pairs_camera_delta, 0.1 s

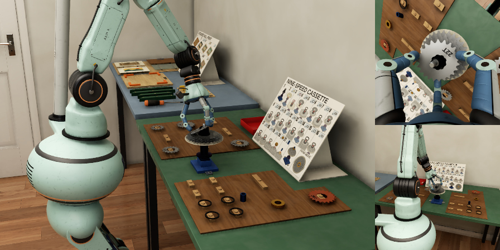R 55 -2 1681, 22 97 -7, -31 14 94, 79, tips 0 -49 147, 42 24 147, -39 23 147. Base. Camera 718, -1 -94 -33

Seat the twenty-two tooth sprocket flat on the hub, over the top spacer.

position x=-1 y=-1 z=-1 rotation rx=+3.1 ry=-0.6 rz=+1.6 grip=-9 thumb thumb_x=+0 thumb_y=+5 thumb_z=+0 index index_x=-4 index_y=-2 index_z=+0 middle middle_x=+4 middle_y=-3 middle_z=+0 | base forward=+0 left=+0 turn_left=+0.0
